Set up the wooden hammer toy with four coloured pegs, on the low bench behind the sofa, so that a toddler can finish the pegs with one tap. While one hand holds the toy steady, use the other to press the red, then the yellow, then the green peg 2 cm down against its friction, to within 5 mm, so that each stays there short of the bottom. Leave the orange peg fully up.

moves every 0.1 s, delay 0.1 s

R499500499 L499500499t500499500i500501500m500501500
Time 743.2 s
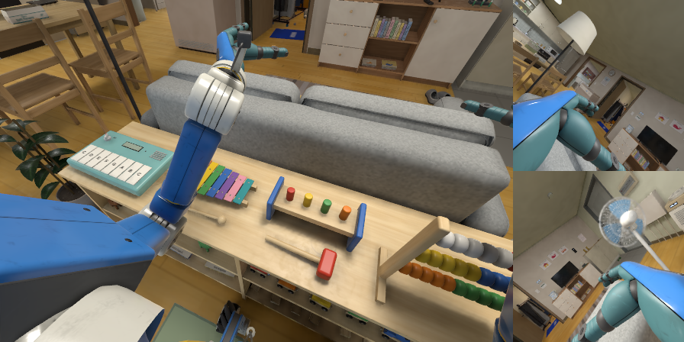C548 R602552333481506598598505519096t515488623i521606624m504606625e595619236 L501539373572502569568515428096t515512623i521394624m504394625e443614306

R496501499500499498500 L501501496502501502500t500489501i500512501m500512500
R492504500499498496500 L504502492504503506500i500513501
R484507500498496491500 L508504485508506512500t500486501i500513501m500512500
R477510501497494487500 L512507478512509518500t500487500i500512500m500512500
R471513502496492484500 L513512474515511522500t500487500i500511500m500512500e457497491
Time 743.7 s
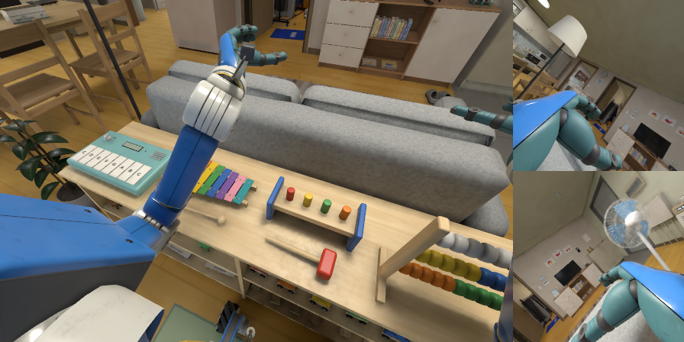C548 R597555333477511597597495524096t515488623i521606624m504606625e596619233 L504541368577507564559532426071t515496625i521411626m504409625e435614304

R468515502496491483500 L513516473516512524500t500488500i500510500m500512500e451492490
R468516502496491483500 L511520474517512524500t500496500i500501500m500501500e448488489
R468516503496491483500 L509524475517513525500t501486499i500507499m500504499
R468516503495491482500e513494493 L507527477517513525500t500498500i500503500m500502500
R468517503495491482500e513492495 L506528479517513525500t500488498i500511499m500507499
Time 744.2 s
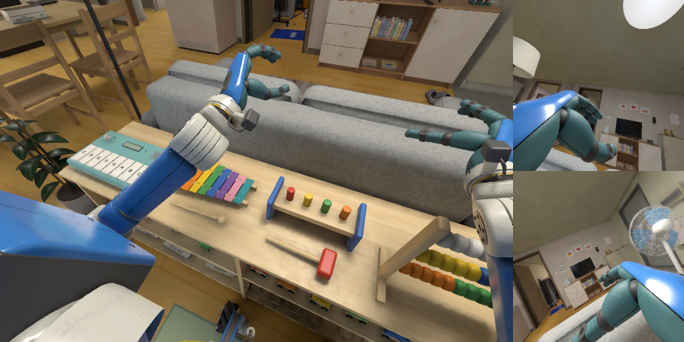C548 R581563335468526591587469539096t515488623i521606624m504606625e600618227 L510552356582525552521570432045t516481624i521422625m504419625e410608298

R468517502496491482500e512492497 L504530481517512525500t499504500i500499500m500502500
R469517502496491483500 L503531482516512525500
R469518502495490482500 L502532483516513525500
R469518502495491482500 L501532484516513525500
R470519503496491483500 L500532486517512525500
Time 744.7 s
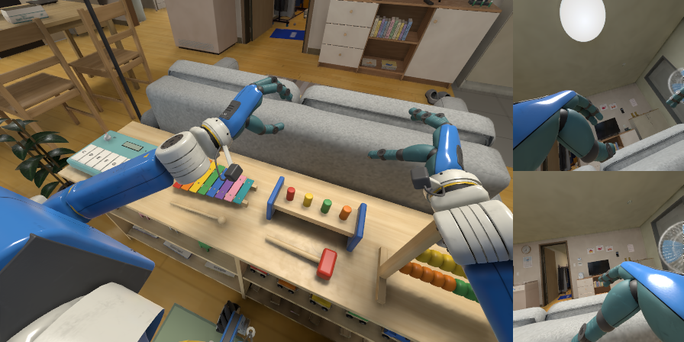C548 R565572336466543583566448554096t515488623i521606624m504606625e605614227 L512568347577546545474586456047t515484624i521422625m504422625e391591294

R469520503496491483500 L500533486517512525500
R470521503495491483500e509488511 L499533486516513525500
R470521502495491482500 L499533487516513525500
R471521502495491482500 L498534488517512525500
R471522502495490482500 L498535488517512525500
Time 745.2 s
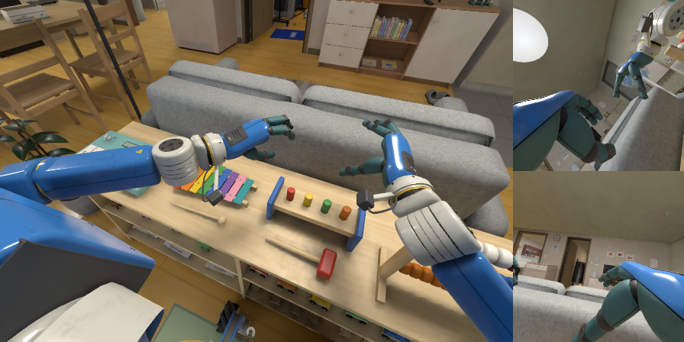C548 R550583337470560574539437567096t515488623i521606624m504606625e608610232 L511586341562563546433573490048t515484624i521422625m504422625e384569297

R472523502496490483500 L498535488517512526500
R472524502496491483500 L497534488516512526500
R473524502496491483500 L496535489516512525500
R473524502495491482500e501488523 L495536489516513525500
R474525502495491483500e500487523 L496536489516512525500
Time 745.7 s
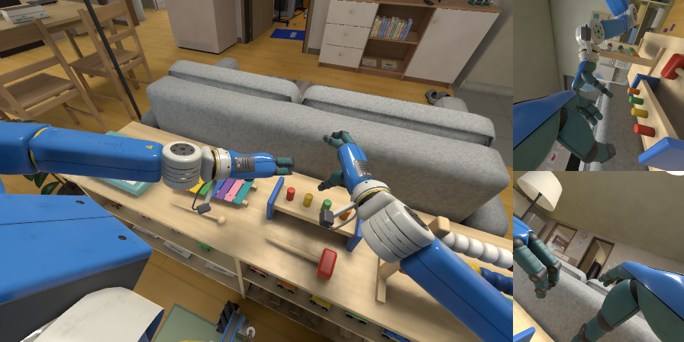C548 R536596338479573565508435575096t515488623i521606624m504606625e608606241 L509604336543571555410536523048t515484624i521422625m504422625e389550305

R476525502496492484500 L496534490515511524500
R480522501496493486500 L497530491513510521500
R486516500497494489500 L497522493510508516500e520490518
R492509499498496494500 L498513495506505510500e515492513
L499506496
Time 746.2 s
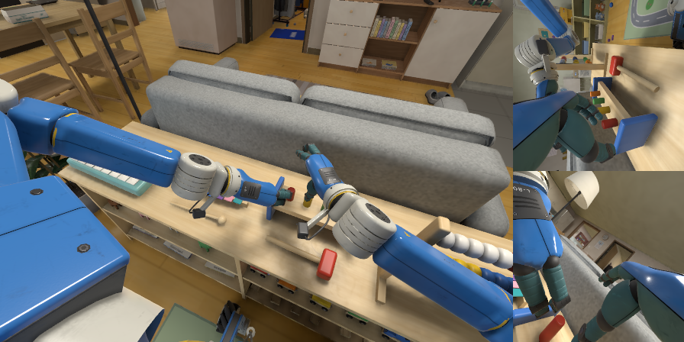C548 R528606339489580559485440578096t515488623i521606624m504606625e607603248 L507616333529570565409501541048t515484624i521422625m504422625e397543313

R499501499500500500500
hold
R500500499
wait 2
R500500498
R500499498 L501500498
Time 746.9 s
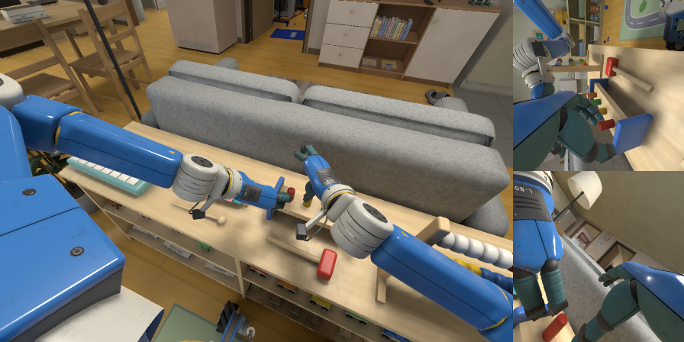C548 R528606339489580559485440579096t515488623i521606624m504606625e606603248 L507617333529571565409500541048t515484624i521422625m504422625e398543314

hold
hold
hold
L502506502t500495500i500505500m500504500
L505512505
L507517507m500504500
